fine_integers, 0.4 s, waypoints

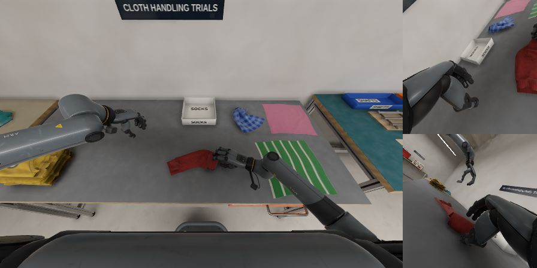R 433 -87 838, 28 65 -71, 28 65 70, 46, tips 17 15 123, 26 78 125, 6 78 124, -15 78 121. L 494 275 1009, 1 0 -100, -89 45 -1, 36, tips 17 -21 123, 26 -73 125, 6 -73 125, -15 -73 121. Base. Head 0 52. Camera 125 0 1456, 62 0 -79, 0 -100 0
43278,-8667,83850,5660,27125,11159,4631,1689,1526,12329,2636,7782,12478,560,7831,12419,-1535,7795,12134,49366,27493,100932,-16415,26672,-53,3618,1704,-2051,12341,2592,-7326,12500,560,-7312,12477,-1494,-7345,12138,0,0,0,-16,9079

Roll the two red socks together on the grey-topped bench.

43411,-8583,83657,5666,27132,11146,3548,1690,2047,12330,2621,7128,12479,560,7321,12418,-1471,7037,12137,49371,27498,100929,-16416,26674,-58,3640,1695,-2064,12341,2603,-7318,12503,560,-7301,12477,-1541,-7360,12143,2,-2,-4,-2,9077
